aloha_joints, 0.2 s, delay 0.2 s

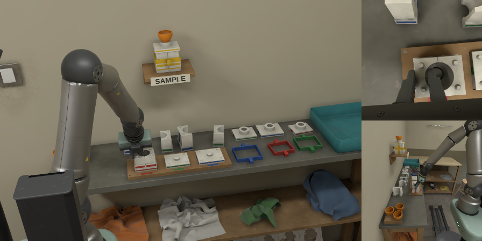R joints 58 13 28 132 23 17 -54, 430 -190 69, 41 0 -91, 1 -100 0, 19. Torso joints 475. Base. Camera -901 -216 936, 87 -9 -49, -14 -99 -6
[1.012, 0.221, 0.483, 2.311, 0.408, 0.302, -0.937, 0.17, 0.475, 0.000, 0.000, 0.000]

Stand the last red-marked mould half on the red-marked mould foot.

[1.013, 0.223, 0.484, 2.312, 0.409, 0.300, -0.938, 0.30, 0.475, 0.000, 0.000, 0.000]
